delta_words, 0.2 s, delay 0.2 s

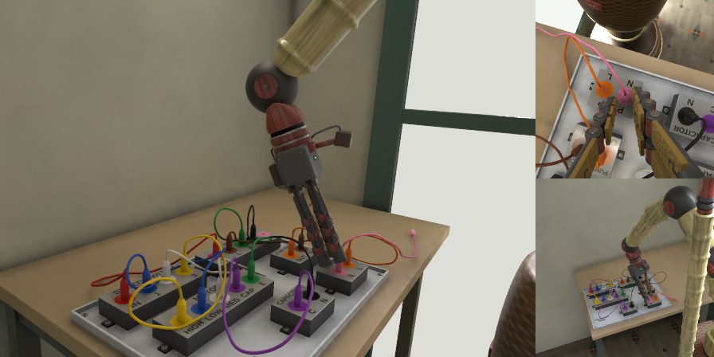R 117 246 598, 40 91 -9, -24 1 -97, 22. Camera 316, 1 22 98, 100 -6 0

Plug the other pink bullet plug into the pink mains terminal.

R left 15 up 56 away 10 tipaway 2 cw 4 tipleft 5
